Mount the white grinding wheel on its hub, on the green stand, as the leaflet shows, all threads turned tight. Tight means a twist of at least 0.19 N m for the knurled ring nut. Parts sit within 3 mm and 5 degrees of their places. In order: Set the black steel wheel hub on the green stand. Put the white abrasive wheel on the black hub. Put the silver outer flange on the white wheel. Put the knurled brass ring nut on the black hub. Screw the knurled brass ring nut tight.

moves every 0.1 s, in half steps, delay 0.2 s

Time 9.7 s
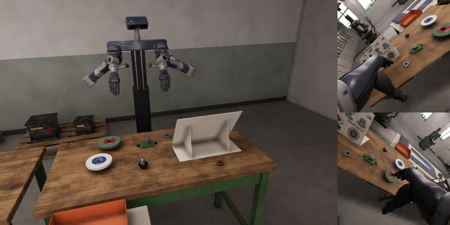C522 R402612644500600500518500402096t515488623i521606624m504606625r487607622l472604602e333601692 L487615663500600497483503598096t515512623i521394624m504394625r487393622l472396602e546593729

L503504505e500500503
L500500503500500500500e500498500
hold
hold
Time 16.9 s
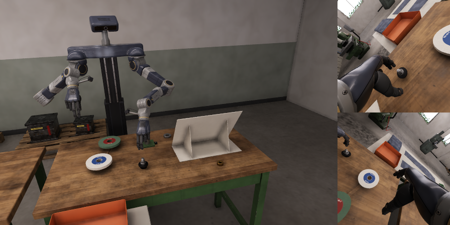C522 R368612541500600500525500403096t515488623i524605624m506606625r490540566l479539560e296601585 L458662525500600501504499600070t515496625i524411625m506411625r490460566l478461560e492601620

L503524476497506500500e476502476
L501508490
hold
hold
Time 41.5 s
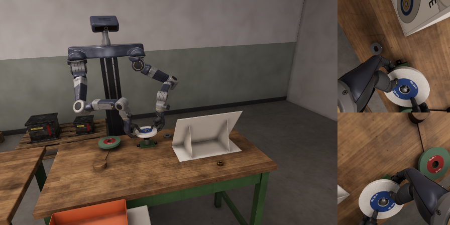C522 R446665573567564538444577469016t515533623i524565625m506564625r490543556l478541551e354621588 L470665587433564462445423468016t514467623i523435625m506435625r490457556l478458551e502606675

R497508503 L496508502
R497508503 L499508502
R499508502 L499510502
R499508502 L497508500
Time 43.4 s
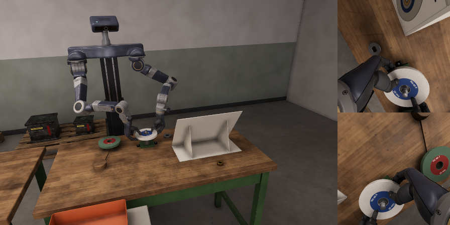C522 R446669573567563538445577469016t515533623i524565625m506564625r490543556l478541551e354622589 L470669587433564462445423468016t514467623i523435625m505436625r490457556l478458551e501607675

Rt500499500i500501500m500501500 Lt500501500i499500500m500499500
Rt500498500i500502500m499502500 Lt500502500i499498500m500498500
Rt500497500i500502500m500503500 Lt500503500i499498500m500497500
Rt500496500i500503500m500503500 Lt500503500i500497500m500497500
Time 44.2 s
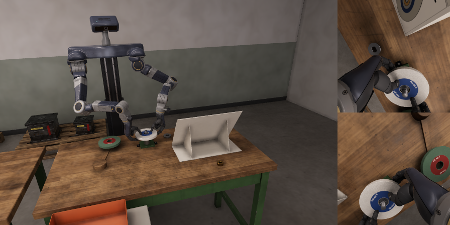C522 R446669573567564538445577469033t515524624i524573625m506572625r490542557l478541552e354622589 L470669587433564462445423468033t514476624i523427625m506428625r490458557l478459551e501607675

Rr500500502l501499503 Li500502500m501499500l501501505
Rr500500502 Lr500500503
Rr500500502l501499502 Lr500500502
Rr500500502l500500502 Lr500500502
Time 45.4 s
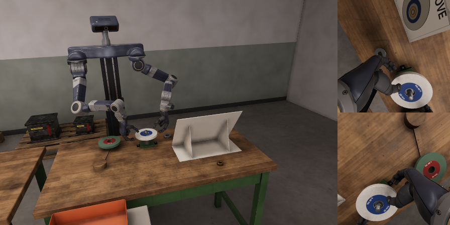C522 R438662569566564538444576468044t515517624i524577625m507576625r490540566l478538559e349623588 L478662592433565463443424469049t515485624i524421625m507421625r490459566l479461559e503602681

R502434440500516500500 L514486512509526481500
R509446426500520500500e521454460 L509510511507530480500t500501500
R513452421500522500500e524450460 L508518512507530480500
R515456420500522500500 L507520514506530478500
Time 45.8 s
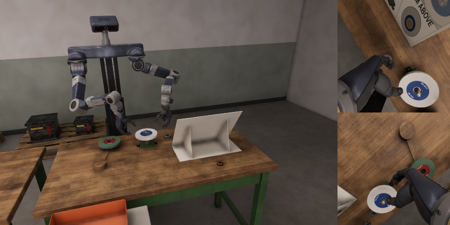C522 R438648556570565531441576474044t515517624i524577625m507576625r490540566l478538559e352615581 L482658596437575479429434477068t515495624i524412625m507412625r490459566l479461559e508594677

R513456421498522499500 L507520514504530477500
R508462436498518499500 L507518514503530476500
R505472454498512499500 L507518514503528476500
R502484473500508500500 L507520514501528477500e508486488
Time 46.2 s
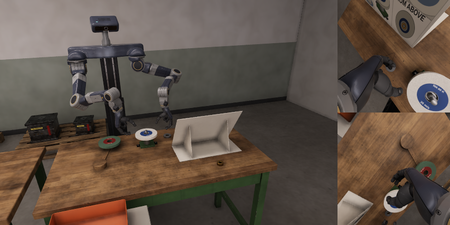C522 R442640540574565520438576483044t515517624i524577625m507576625r490540566l478538559e357607575 L485662598446584494417446490068t515495624i524412625m507412625r490459566l479461559e509592675

R499494492500504500500 L505520515498530477500e506484490
L505520515497530476500
L505520515496530478500
L505520515496528478500
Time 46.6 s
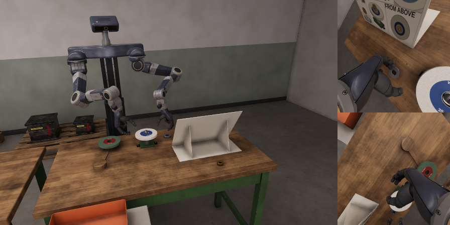C522 R443637535575565517437576486044t515517624i524577625m507576625r490540566l478538559e360602573 L487668602464593505408464513068t515495624i524412625m507412625r490459566l479461559e511588673

L505520515496528478500
L505522515493530478500
L507522517492530479500
L505520518489528479500e497496516
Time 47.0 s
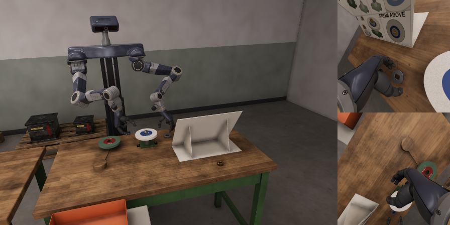C522 R442637535575565517437576486044t515517624i524577625m507576625r490540566l478538559e360602573 L490673605481598507408480535068t515495624i524412625m507412625r490459566l479461559e511588674

L505520518489528479500
L505518515490524484500
L504514511492518488500
L502506507495510493500
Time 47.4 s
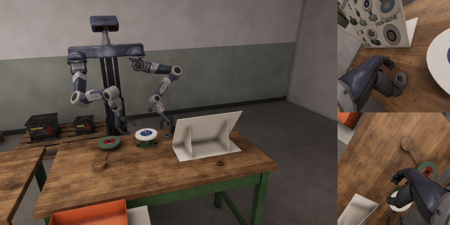C522 R443637535575565517437576486044t515517624i524577625m507576625r490540566l478538559e360602573 L492678608496600502416496554068t515495624i524412625m507412625r490459566l479461559e510587678

hold
hold
hold
hold
hold
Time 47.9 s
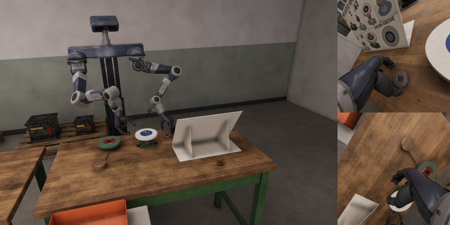C522 R443637535575565517437576486044t515517624i524577625m507576625r490540566l478538559e360602573 L493679609499600500418499558068t515495624i524412625m507412625r490459566l479461559e510587680

R494498500 L499498502
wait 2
L497498500
hold
L499504502
L496520502500502497500
L495534503t500498500i500501500m500501500
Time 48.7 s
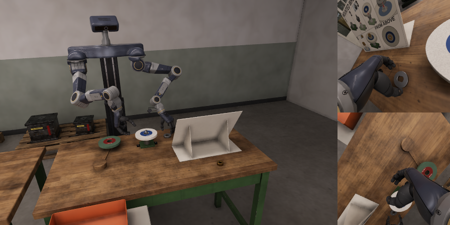C522 R442637535575565517437576486044t515517624i524577625m507576625r490540566l478538559e359602573 L493679609499600500418499558068t515495624i524412625m507412625r490459566l479461559e510587680

L496538502498500499500t500494500i500504500m500503500r500500499
L499530502t500499500i500501500m500501500r500500501
L497516503i500501500m500501500e499510492
Lt500502500r500500501
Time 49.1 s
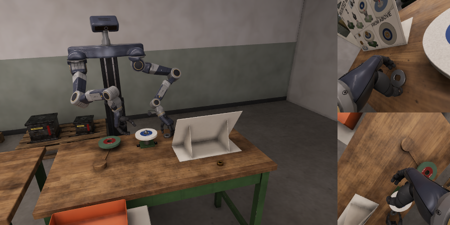C522 R442637535575565517437576486044t515517624i524577625m507576625r490540566l478538559e359602573 L493686609500600500419500558063t515491624i524414625m507413625r490459565l479461559e508593679

hold
L497496500t500494500i500506500m500506500
Lt500488500i500512500m500512500
Lt500498500i500501500m500501500
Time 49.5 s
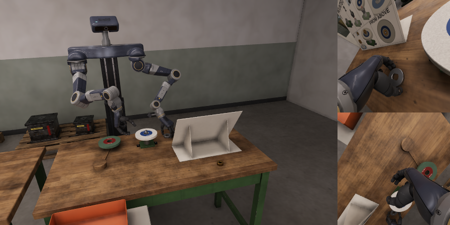C522 R442637535575565517437576486044t515517624i524577625m507576625r490540566l478538559e359603573 L493687609501600500419501558064t515493624i524414625m507413625r490460566l479461559e508593679

Lt500492499i500503500m500502499r500500498l500500499
Lt501481497i499507499m499506498r500500497l500500498
Lt502473495i499513498m499512497l501500497
Lt502476496r500500497
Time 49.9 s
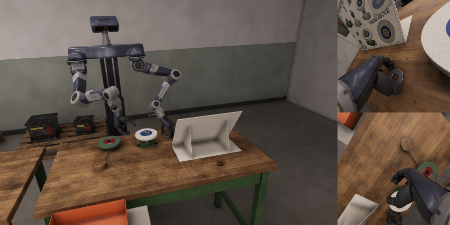C522 R442637535575565517437576486044t515517624i524577625m507576625r490540566l478538559e359603573 L493687609501600500419501558052t515486624i524419625m506418625r490460564l479461558e508593679

Lt502474495i499515498m500515497r500500497l501499497
hold
Lm500514497r500500497l500500498
Ll500500498
L499492502r500499497l500500498
L497470500
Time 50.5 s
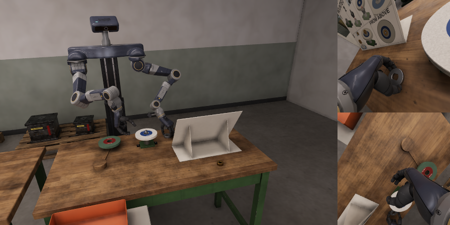C522 R442637535575565517437576486044t515517624i524577625m507576625r490540566l478538559e359603573 L493687609500600500419501558051t515486624i524420625m506420625r490460560l479460554e508593679

L493446496m500513497r500499498l500499498
L482426490
L470418479r500499498e513472476
L457422467e513486458
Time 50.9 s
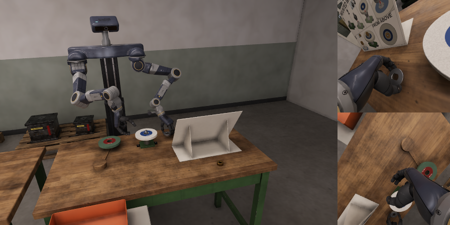C522 R442637535575565517437576486044t515517624i524577625m507576625r490540566l478538559e359603573 L492680608500600500419501558051t515487624i524421625m506420625r490459558l479460552e510589679

L446432458e508508446
L439440454e501524435
L436448452e496532422
L433460449e486540410
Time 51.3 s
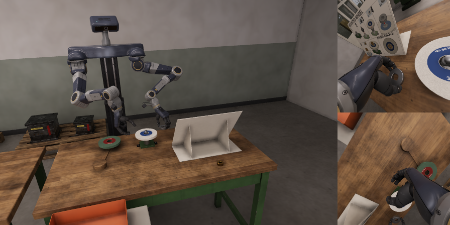C522 R442637535575565517437576486044t515517624i524577625m507576625r490540566l478538559e359603573 L482664600501600500419501558051t515487624i524421625m506420625r490458556l478459551e511589669

L428474445500498500500e475548401
L427490444r499499499l500499500e465548400
L431500448e460542409
L448502460e464530434
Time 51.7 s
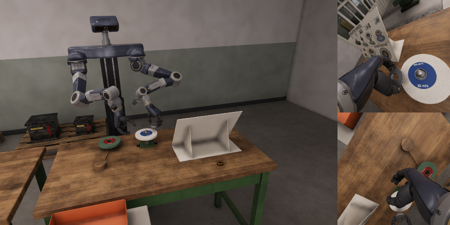C522 R442637535575565517437576486044t515517624i524577625m507576625r490540566l478538559e359603573 L468656588500600500418500558051t515487624i524421625m506420625r490458556l478459551e506599648

L464502474e474518456
L482500490
hold
hold
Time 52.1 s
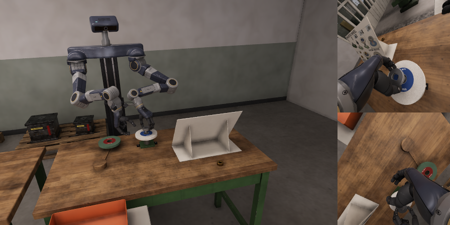C522 R442637535575564517437576486044t515517624i524577625m507576625r490540566l478538559e359603573 L458657580501600500418500557051t515487624i524421625m506420625r489457556l478458551e501603638

L499498502
L497500500
L497504500
L499506502
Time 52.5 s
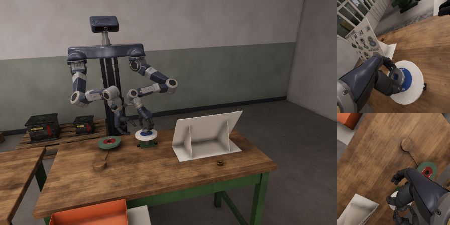C522 R442637535575565517437576486044t515517624i524577625m507576625r490540566l478538559e359603573 L458657580500600500418500557051t515487624i524421625m506420625r489457556l478458551e501603638

L499508502
L497508503
L497508503
L499508502
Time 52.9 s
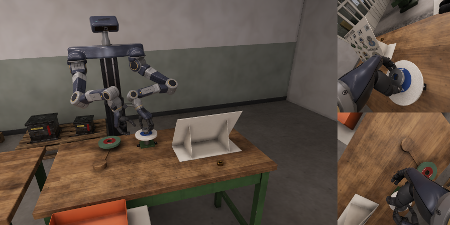C522 R442637535575565517437576486044t515517624i524577625m507576625r490540566l478538559e359603573 L458659580500600500418501558051t515487624i524421625m506420625r489457556l478458551e501604639

L499508502
L497508503
L497508503
L499508502t501473495i497514498m501512498
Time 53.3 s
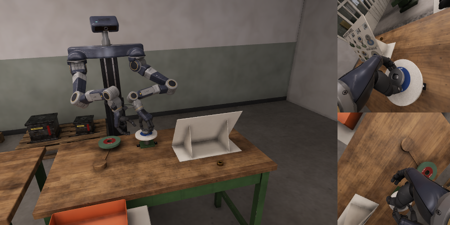C522 R442637535575565517437576486044t515517624i524577625m507576625r490540566l478538559e359603573 L458662580500600500418500558051t515487624i524421625m506420625r489457556l478458551e500605639

L499508502
L499510502
L499506502
hold
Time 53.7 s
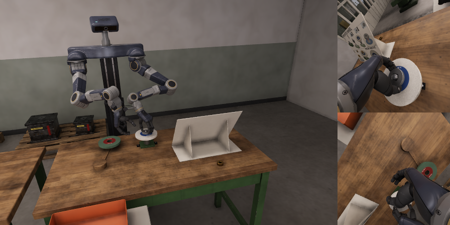C522 R442637535575564517437576486044t515517624i524577625m507576625r490540566l478538559e359603573 L458664580500600500418500558051t515487624i523421625m507420625r489457556l478458551e500605639

hold
R499500502 L499498502
hold
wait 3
L499498502
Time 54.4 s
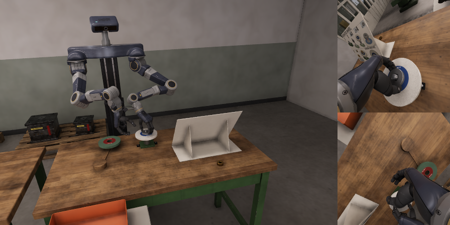C522 R442637535575565517437576486044t515517624i524577625m507576625r490540566l478538559e360603573 L458664580500600500418501557054t515489624i523420625m507419625r489457556l478458551e500605639

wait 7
Lt501486498i500507499m500506499
Lt500499500i500501500m500501500
Lt500501500i500498500m500499500
Lt500502500i499497500m500497500
Lt500503500i499496500m500496500
Lt500503500i500496500m500496500
Li500498500m500498500
Li501499500r500501502l500501501
Lr500502506l501502505
Lt500499500r500501505l500501504
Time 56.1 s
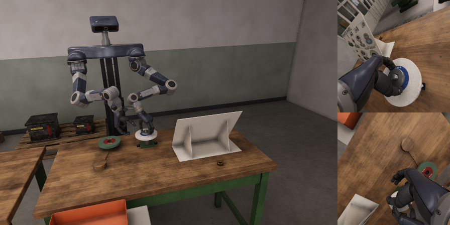C522 R442637535575565517437576486044t515517624i524577625m507576625r490540566l478538559e359603573 L458664580500600500418501558062t515492624i523416625m507415625r489457556l478458551e500605639

Lm499500500r500501503l501502504
Lr501502503l501501504
Lr501502504l501501504
R497484503 L497490503t500502500i500497500m500498500
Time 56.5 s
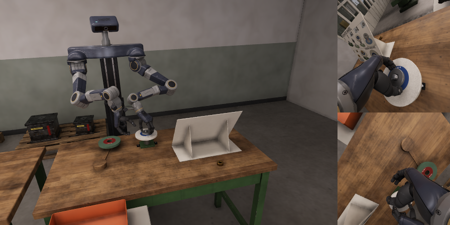C522 R442637535575564517437576486044t515517624i524577625m507576625r490540566l478538559e359603573 L458664580500600500418501558061t515492624i524415625m506415625r490460562l478461556e500605639

R497460503 L497472503r500500502
R497432503 L508456507
R497410503 L522446514502500501500r500499501
R497400503 L534456519e527470529
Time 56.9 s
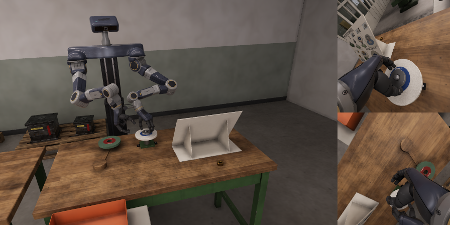C522 R442629535575564517437576486044t515517624i524577625m507576625r490540566l478538559e360600572 L458659580500600500418500558065t515493624i524413625m506413625r491461565l479461559e501604640

R499398502 L535480520e524474534
R499400502 L525498517
R497400503
R497412503e513440488
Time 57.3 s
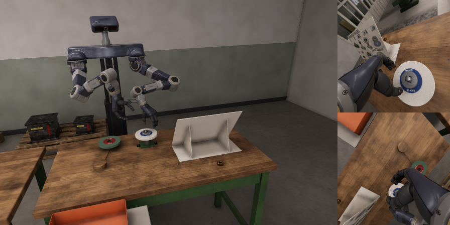C522 R442610535575565517437576486044t515517624i524577625m507576625r490540566l478538559e363592569 L465654584500600500418500557065t515493624i524413625m506413625r491460566l479461559e505600645

R496432502 L497498500
R494458500
R497482503
hold
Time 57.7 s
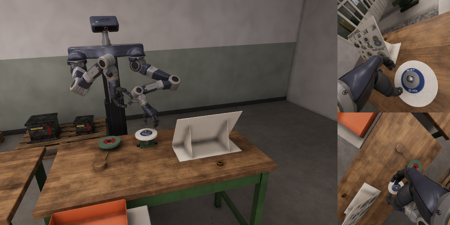C522 R442593535574565517437576486044t515517624i524577625m507576625r490540566l478538559e366579566 L466654584500600500418500558065t515494624i524413625m506413625r491460566l479461559e506599647

hold
hold
B500501500
B498503498
B496506496
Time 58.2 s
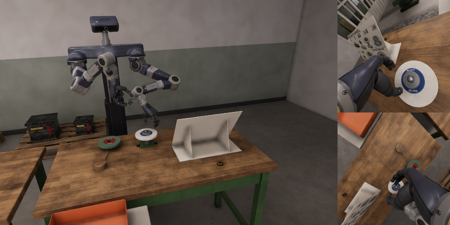C522 R442592535574565517437576486044t515517624i524577625m507576625r490540566l478538559e366578566 L466654584500600500418500557065t515494624i524413625m506413625r491460566l479461559e506599647

B493510494
B491514493
B489517491
B488520489
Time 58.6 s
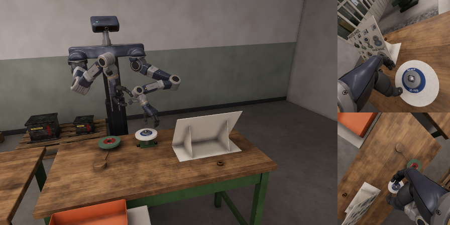C522 R443592537575564516437577487044t515517624i524577625m507576625r490540566l478538559e368579570 L467654586500600501419500559065t515494624i524413625m506413625r491460566l479461559e509599649

B486523487
B484527485
B482530483
B480533481
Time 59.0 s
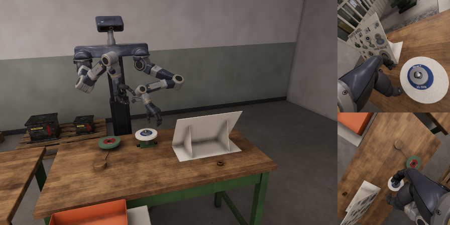C522 R446592543575564513436576489044t515517624i524577625m507576625r490540566l478538559e373579579 L472654591500600500421500561065t515494624i524413625m506413625r491460566l479461559e516599652

B478536480
B476539479
B475541477
B473544475
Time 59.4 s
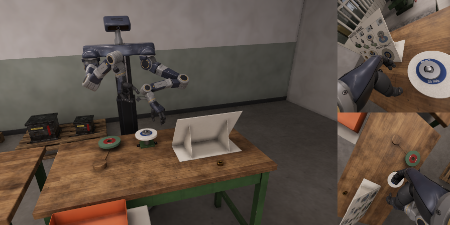C522 R451592552576564509436576493044t515517624i524577625m507576625r490540566l478538559e380579593 L480654598500600500425500566065t515494624i524413625m506413625r491460566l479461559e528599657

B472547474
B471549473
B470551471
B468553470
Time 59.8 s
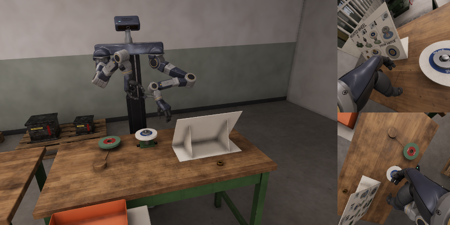C522 R457592562576564504436576497044t515517624i524577625m507576625r490540566l478538559e388579606 L489654606500600500429500571065t515494624i524413625m506413625r491460566l479461559e540599661

B467555469
B466557469
B465559468
B464560467
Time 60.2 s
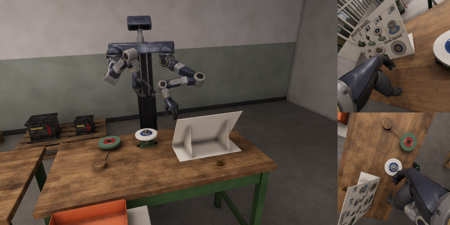C522 R466592575576564497436576503044t515517624i524577625m507576625r490540566l478538559e402579625 L502654616500600500436500577065t515494624i524413625m506413625r491460566l479461559e558599666

B464561466
B463562465
B463563465
B462564465
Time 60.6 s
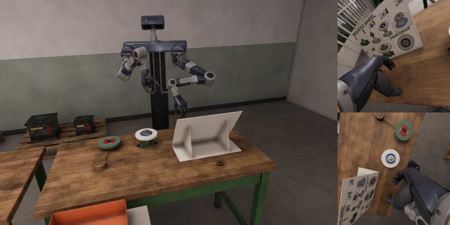C522 R480592590575564488436576510044t515517624i524577625m507576625r490540566l478538559e424578649 L521654627500600500445500584065t515494624i524413625m506413625r491460566l479461559e584599670

B462565464
B462565464
B462565464
B462565464
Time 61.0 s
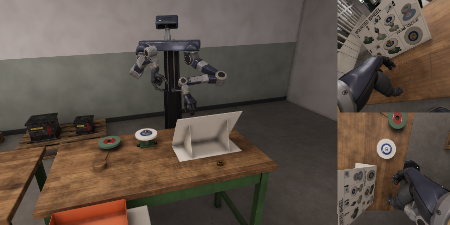C522 R495592602574564480438576517044t515517624i524577625m507576625r490540566l478538559e446578668 L539654635500600500455500589065t515494624i524413625m506413625r491460566l479461559e607599671

B462564464
B462564464
B462563465
B463563466
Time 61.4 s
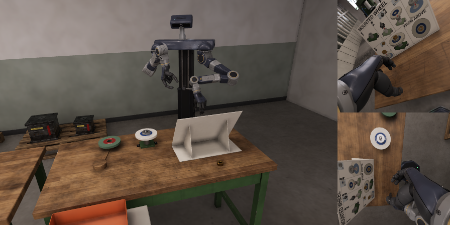C522 R511592613571565472440576524044t515517624i524577625m507576625r490540566l478538559e469578684 L559654641500600500465500594065t515494624i524413625m506413625r491460566l479461559e630599670

B464562466
B464560466
B465558467
B466557468
